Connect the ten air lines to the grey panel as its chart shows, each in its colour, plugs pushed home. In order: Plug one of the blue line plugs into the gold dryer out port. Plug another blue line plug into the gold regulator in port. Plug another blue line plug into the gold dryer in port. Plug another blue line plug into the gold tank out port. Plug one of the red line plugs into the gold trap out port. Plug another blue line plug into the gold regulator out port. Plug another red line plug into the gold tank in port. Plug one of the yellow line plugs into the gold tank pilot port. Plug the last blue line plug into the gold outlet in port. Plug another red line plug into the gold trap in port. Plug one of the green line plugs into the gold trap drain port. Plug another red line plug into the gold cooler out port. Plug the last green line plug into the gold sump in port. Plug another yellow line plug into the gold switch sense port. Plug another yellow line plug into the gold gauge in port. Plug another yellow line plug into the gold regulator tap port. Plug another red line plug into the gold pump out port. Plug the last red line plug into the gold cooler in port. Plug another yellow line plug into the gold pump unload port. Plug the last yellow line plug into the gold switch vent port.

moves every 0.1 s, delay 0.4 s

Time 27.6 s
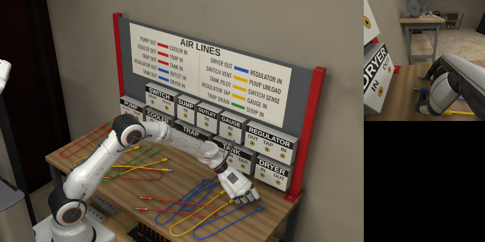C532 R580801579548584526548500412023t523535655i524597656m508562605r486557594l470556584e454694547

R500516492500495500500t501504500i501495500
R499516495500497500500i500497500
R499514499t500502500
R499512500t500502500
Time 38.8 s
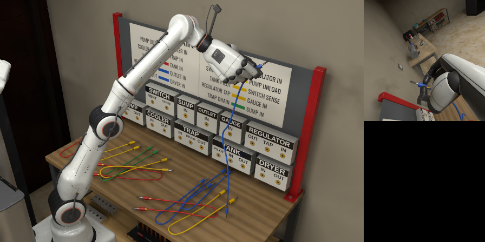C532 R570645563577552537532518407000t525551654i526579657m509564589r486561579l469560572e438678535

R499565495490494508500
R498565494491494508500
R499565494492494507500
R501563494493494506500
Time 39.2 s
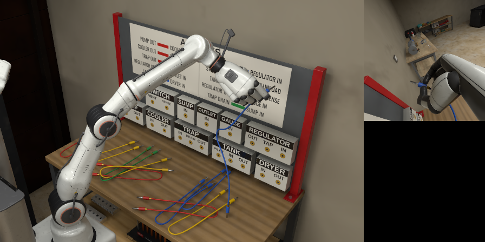C532 R577670565568566532537507407000t525551654i526579657m509564589r486561579l469560572e435676533

R503564495494493507500
R504564496495493506500
R506564496496494506500
R509565497496494506500
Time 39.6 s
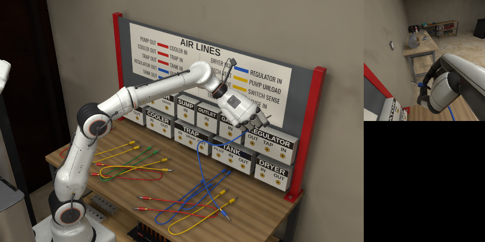C532 R577700563558577529546499411000t525551654i526579657m509564589r486561579l469560572e429673529

R512564499497494505500
R513563501498494504500
R515562502499494504500
R517562504500495504500
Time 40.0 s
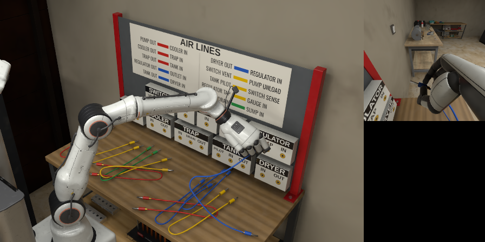C532 R579729561547584527555496416000t525551654i526579657m509564589r486561579l469560572e431674529

R519558507500496503500
R521555509500496502500
R523549513501495500500
R523543516502496499500
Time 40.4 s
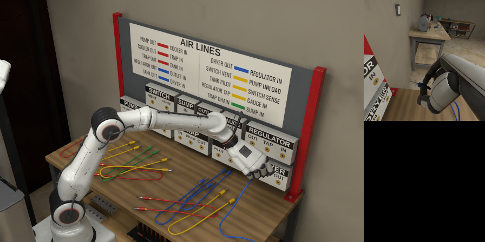C532 R585758562538588528563498422000t525551654i526579657m509564589r486561579l469560572e441679531

R523533521502496498500
R524525525502496497500
R520516524501497497500
R514507518501499497500
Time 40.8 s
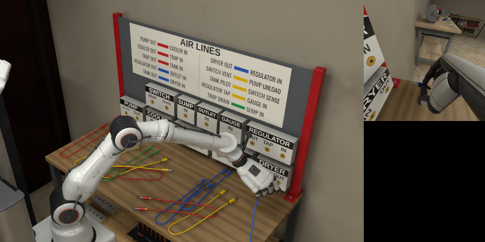C532 R594783566532590531568501427000t525551654i526579657m509564589r486561579l469560572e455690535

R507500510
hold
Rt502513494i502488493
Rt502508496i502492495r499501499
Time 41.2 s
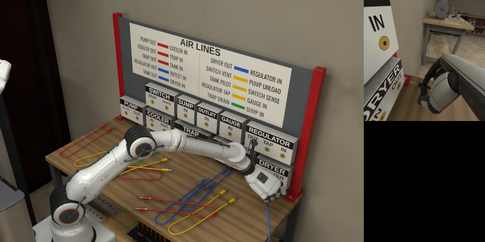C532 R603796576531589535572502431000t525551654i526579657m509564589r486561579l469560572e465703540

R499498501500500499500t501506497i501494497
hold
Rt501507497
Rt501506498
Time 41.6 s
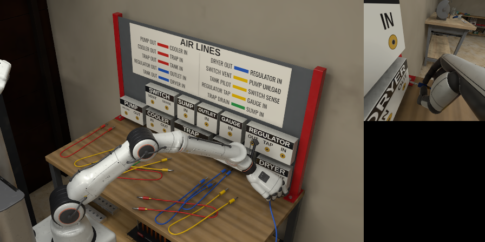C532 R606796578533588535572501431000t525551654i526579657m509564589r486561579l469560572e467705541

R499502501500499500500
R499506504499497501500t502506497
R500507506498495502500
R501504507497493503500
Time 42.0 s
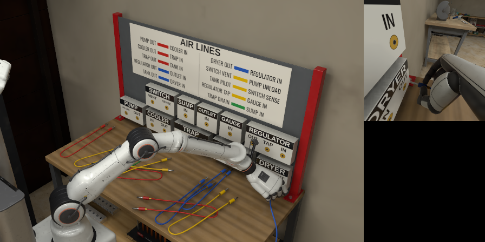C532 R606796579533587535573500431000t525551654i526579657m509564589r485561579l468560572e466705541

R503501506497494502500
R504500506
R502499505
Rt502508496i502492495
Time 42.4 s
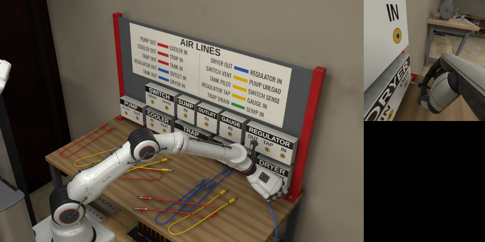C532 R605798580531588535575500433000t525550654i526579657m509564589r485561579l468560572e468707541

Rt502510496i502491495
Rt502511495i502489494
Rt502513494i502488493
Rt503514493i503486492
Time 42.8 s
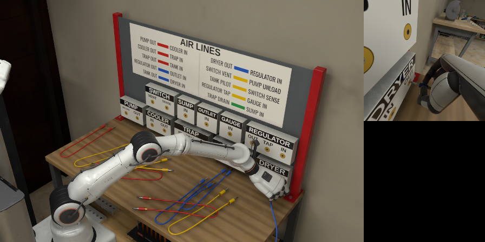C532 R607800582526590534579500438000t525550654i526579657m509564589r485561579l468560572e469710542

hold
R497497500
R493497498
R493497498501500500500
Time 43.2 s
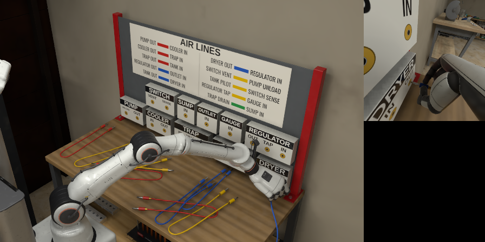C532 R607800582527590535579500438000t525551654i526579657m509564589r485561579l468560572e469709542

R496496500503501499500t502512494i501488493
R499497502502502498500t502511495i501489494
R500498503t501506497i500493496
R501499504
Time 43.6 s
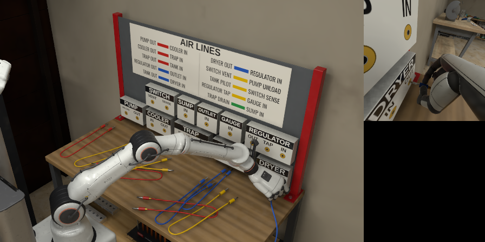C532 R606799582527590535579500439000t525551654i527579657m509564589r485561579l468560572e468708542

R503499504i500494497
R502498504
Rt502508497i501493496
R500497502t503509496i502491495
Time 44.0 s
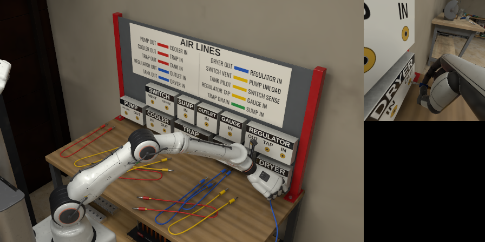C532 R606799583529589536578500437000t525551654i527579657m509564589r485561579l468560572e468707542

Rt503511496i502490495
Rt503513494i503488493
Rt503514494i503487493
Ri502486492
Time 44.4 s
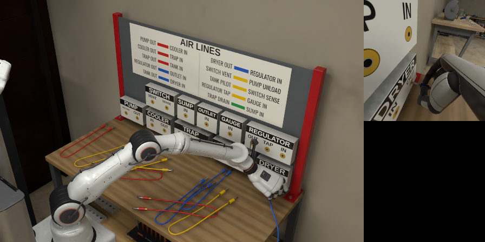C532 R606799584529589536578501437000t525550654i526579657m509564589r485561579l468560572e468708542

R499497501
R496497498t503514493
R495497496501499500500
R496496497501499499500
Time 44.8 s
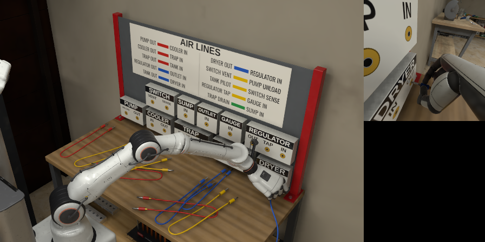C532 R606799584529589536578501437000t525551654i527579657m509564589r485561579l468560572e468708542

R498496500501499499500
R499497503
R501498503t502513494i502488494
R502499505t501508496i501492496
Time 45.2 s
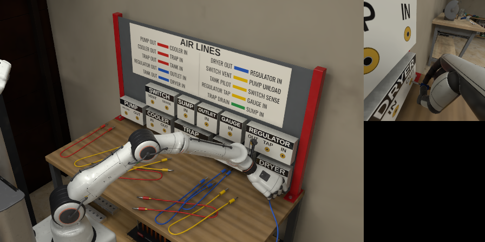C532 R606799584529589537578500438000t525551654i526579657m509564589r485561579l468560572e468707542

R502499504t501506497i501495497
R501499502
R500498500
Ri501494497
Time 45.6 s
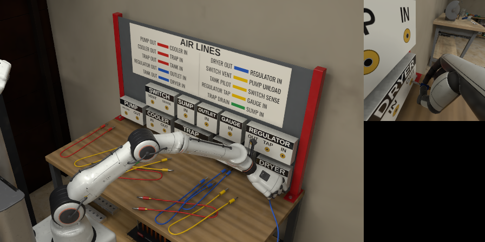C532 R606798584529588538579501439000t525551654i526579657m509564589r485561579l468560572e468707542

hold
hold
Ri501493497
R499498501i501494497
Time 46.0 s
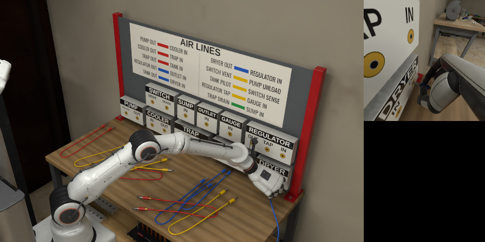C532 R607798585529588538579501439000t525551654i526580657m509564589r485561579l468560572e468708542

R500498503
R502498505i501493497
R504498506
R504498506t502508496i501492496
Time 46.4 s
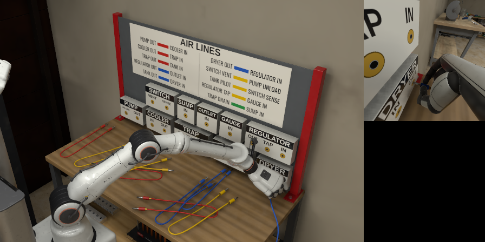C532 R607798585529588538579501439000t525551654i526580657m509564589r485561579l468560572e468708542

R503500504t503510495i502491495
Rt504512495i502490495
Rt504513495i502489494
Rt504515494i502487493
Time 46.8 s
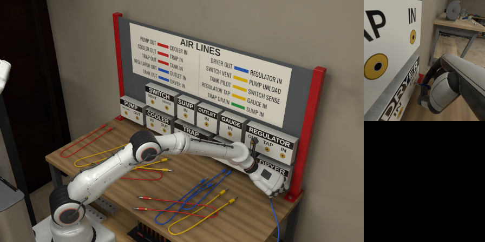C532 R608798586529588538579501438000t524550654i526579657m509564589r485561579l468560572e469710543

hold
hold
hold
hold
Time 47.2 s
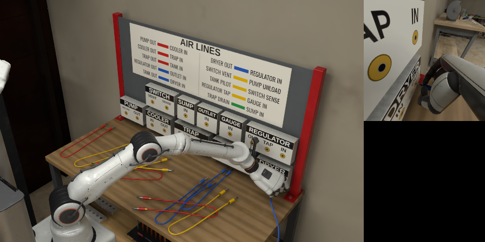C532 R608798587529588538579501439000t523550654i526579656m509564589r485561579l468560572e469710543

Rt505518492i503484491
Rt505519491i503483490
R502498504
R504498507t505519491i502483490
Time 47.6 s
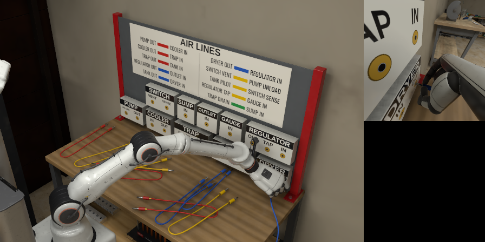C532 R608798587529588538579501439000t523550654i526579656m509564589r485561579l468560572e469710543

R505498508
R505501508t508520489i496489495
R505502505t504518492i502489496
R504502506t503518492i502489495
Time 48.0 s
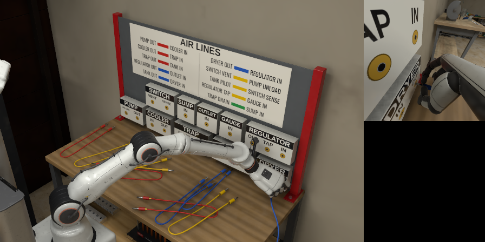C532 R608798587529588538579501439000t522551653i535575655m509564589r485561579l468560572e469711543

R504503504t501499501i499505504m499498517r501496515l502496513
R504505504t502507498i500499501m500498514r501496512l502496510
Rt503514494i501493497m500499506r500499505l501498505
Rt504520491i502489495m500500495r500500496l501501496
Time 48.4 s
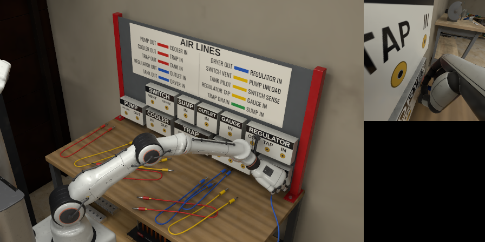C532 R610797591529588538579500439000t524554653i528570652m509564589r485561579l468560572e471714545

R503504504r500500496
Rm500500496r500501496l501501497
Rm500500496r500501496l500501497
Rm500500496r500501496l500501497
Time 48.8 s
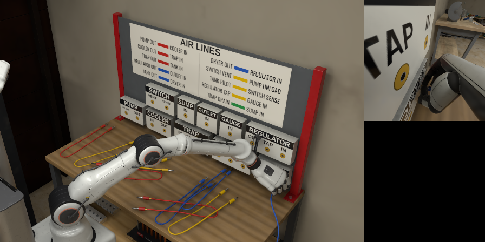C532 R611797591529588538579500439000t524553653i528569651m509562601r486557590l470556582e471715545

Rm500500496r499501496l500501497
hold
R502502503t503516493i501493497m500501500r499500500l501500500
R500500501t502505497i499505501m500500503r500499503l501498505
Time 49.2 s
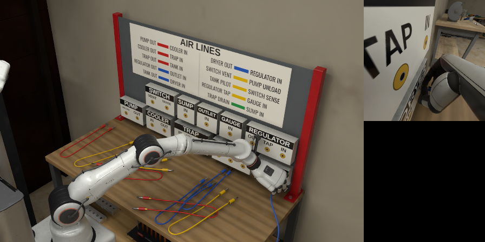C532 R611797591529588538579500439000t524553654i528569652m509562595r486558584l470557576e471715545

R500499501t501494501i497517504m499501508r500498509l502496506
Rt501491502i497519504m500499507r500499507l501498508
R500499501500500500500t501490503i497518506m500500504
Rt501492502i498512503m500500503r500500503l500501504
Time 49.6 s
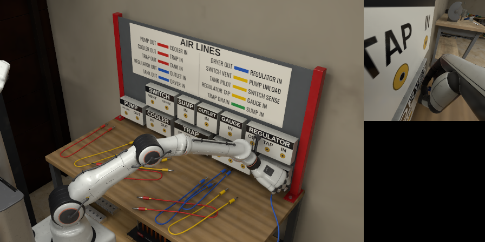C532 R611796591529587538579500439000t523553654i528569652m509562591r486559581l469558574e471715545

Rt502494501m500500503r500500503l500500502
Rm500500503r500500503l500500502
Rm500500503r500500502
Rt502499501i499503501m500500504
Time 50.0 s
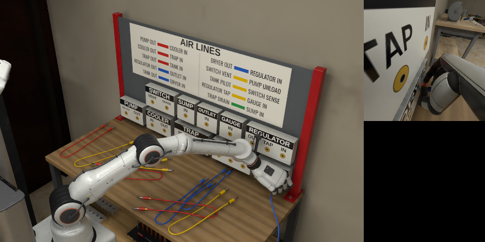C532 R611797591529588538579501439006t523547654i525587655m509562599r486557590l470555582e471714545

Rt502505499i501497499m500500502l501500499
Rt502511497i502490496m500500497r500501496l501500496
Rt503517494i503483493r500500496
Rt503518492i503483492m500500495r500500496l501501496
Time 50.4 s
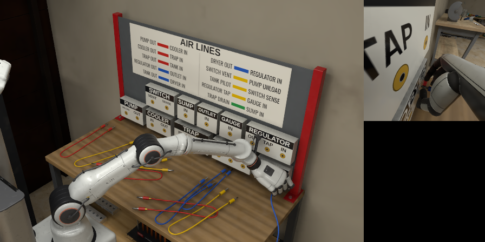C532 R611797591529588538579500439014t523543655i524593657m509562602r486557593l469555585e471714545

Rt502511495i501491496m500500495r500500496l501501496
Rt500489504i497511507m499500503r500500503l500500503
Rt501485505i497517509m500498505r500501505l500500504
Rt501483506i497518509r500500506
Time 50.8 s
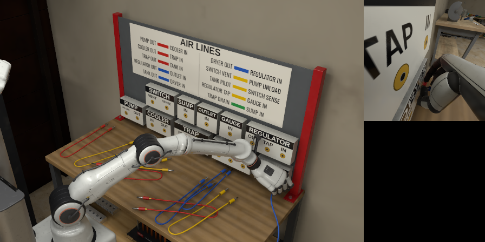C532 R611797591529588538579501439004t524549653i525588655m509562602r486557591l470556582e471714545

R499499500i498510504m500501503l500500502
R493494494500500501500t501489502i498511502l500499501
R487488486499501502500t501486500i498512499
R478479474499502502500t500494500i500503498
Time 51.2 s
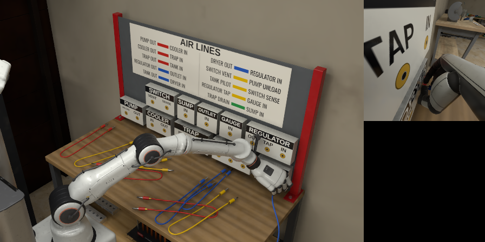C532 R611796591529588538579500438004t524548653i525586656m509561602r486557591l470556583e471714545

R471474465499503503500t499502498i501497497
R468471461499502504500i501494498
R468472461500501505500t499504499
R468474461500500505500t500502500
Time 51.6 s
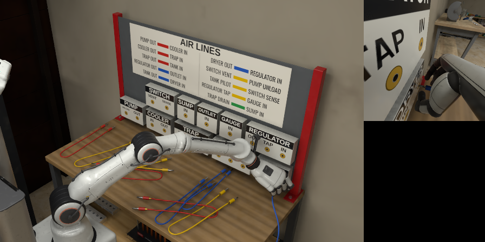C532 R609794588528588538579501438027t525533656i523601659m509562605r486557594l470555584e469710543

R468474460501499505500
R470477463502497504500
R473481468503494504500
R479487476503493504500
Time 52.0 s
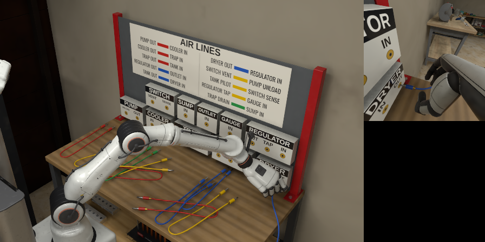C532 R596783572526589537576504436024t524535655i524598656m509562605r486557594l470555584e458693535

R487494485504492502500
R493501493504491501500
R498503497503490500500
R501506502503490499500
